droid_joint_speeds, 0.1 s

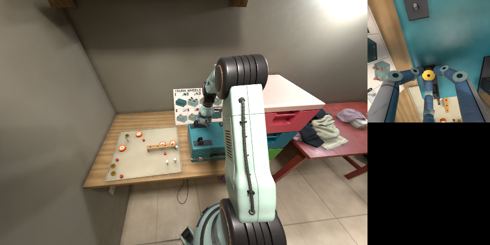R joints 35 31 92 5 52 -148, 424 -308 185, -1 0 -100, -33 94 1, 24, tips 0 -21 147, 17 10 147, -17 10 147. Torso joints 282. Base. Camera 38 160 757, 58 -44 -69, -60 -80 0

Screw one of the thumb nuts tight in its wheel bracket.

[0.01, 0.01, 0.00, 0.01, -0.01, 0.63, 0.95, 0.000, 0.040, -0.014, -0.051, -0.033, -0.028, 0.052, -0.032, -0.028, 0.000, 0.000, 0.000, 0.00]
